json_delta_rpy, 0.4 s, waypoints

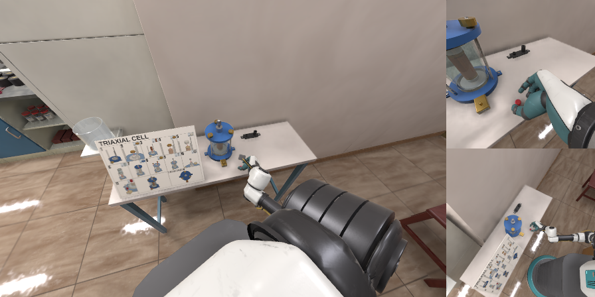R 359 -393 42, 56 18 -81, 32 -95 1, 19, tips 15 23 124, 15 70 125, 7 44 74, -10 40 66, -22 39 59. Base. Head -35 50. Camera 55 -49 714, 52 -37 -77, -58 -81 0

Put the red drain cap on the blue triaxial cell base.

{"arm": {"position": {"x": 1.3, "y": 0.6, "z": -26.2}, "rotation": {"roll": 0.3, "pitch": 0.4, "yaw": 0.0}, "grip": 0.20, "thumb": {"thumb_x": 0.1, "thumb_y": 0.0, "thumb_z": 0.0}, "index": {"index_x": -0.1, "index_y": 0.1, "index_z": 0.0}, "middle": {"middle_x": -0.1, "middle_y": -0.8, "middle_z": -0.7}, "ring": {"ring_x": 0.0, "ring_y": 0.0, "ring_z": 0.1}, "little": {"little_x": 0.3, "little_y": 0.2, "little_z": -0.4}}, "base": {"forward": 0.0, "left": 0.1, "turn_left": 0.0}}
